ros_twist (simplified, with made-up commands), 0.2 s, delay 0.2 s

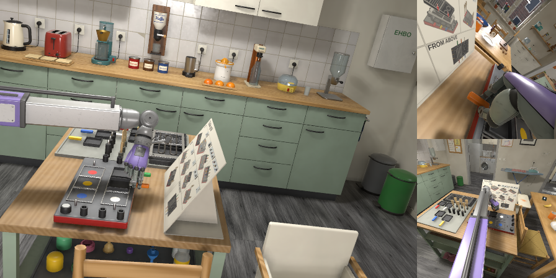R 774 -168 913, -6 3 -100, -34 -94 -1, 10, tips 16 34 122, 25 58 122, 6 60 121, -8 29 64, -17 32 56. Base. Camera 496 -1395 1580, 36 87 -34, 93 -33 17

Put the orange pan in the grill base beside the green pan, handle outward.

twist: {linear: {x: 0.000, y: 0.000, z: 0.000}, angular: {x: 0.00, y: 0.00, z: 0.00}}
gripper: {position: 0.012}
thumb: {thumb_x: -0.010, thumb_y: -0.041, thumb_z: 0.010}
index: {index_x: 0.005, index_y: 0.025, index_z: 0.005}
middle: {middle_x: 0.001, middle_y: 0.020, middle_z: 0.005}
ring: {ring_x: -0.003, ring_y: -0.001, ring_z: 0.008}
little: {little_x: -0.008, little_y: 0.000, little_z: -0.004}
cmd_vel: {linear: {x: 0.000, y: 0.000}, angular: {z: 0.00}}
